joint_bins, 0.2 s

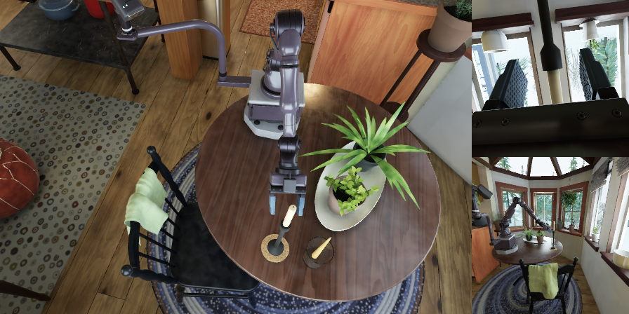R joints 8 28 13 113 17 -14 -21, 520 21 982, 80 3 -60, -4 100 0, 64. Camera 859 -102 1804, -52 -3 -86, -8 100 1

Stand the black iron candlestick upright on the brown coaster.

137 102 136 155 123 128 135 174
